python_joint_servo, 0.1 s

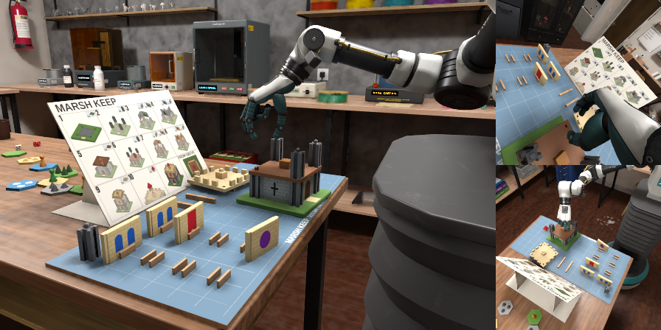R joints 10 59 107 71 -69 -13, 471 -414 190, 1 2 -100, 88 47 2, 37, tips 15 20 124, 24 73 125, 6 73 125, -10 40 66, -21 39 59. Torso joints 347. Base. Camera 128 390 357, 42 -87 -27, -90 -44 0
arm.servo_j([0.177, 1.032, 1.859, 1.239, -1.209, -0.233])
arm.gripper.move(0.037)
arm.move_thumb(0.015, 0.020, 0.124)
arm.move_index(0.024, 0.073, 0.125)
arm.move_middle(0.006, 0.073, 0.125)
arm.move_ring(-0.010, 0.040, 0.066)
arm.move_little(-0.021, 0.039, 0.059)
torso.move(0.347)
base.move(0.000, 0.000, 0.000)

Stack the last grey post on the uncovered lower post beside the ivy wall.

arm.servo_j([0.155, 0.986, 1.919, 1.069, -1.220, -0.024])
arm.gripper.move(0.038)
arm.move_index(0.024, 0.072, 0.125)
arm.move_little(-0.022, 0.039, 0.059)
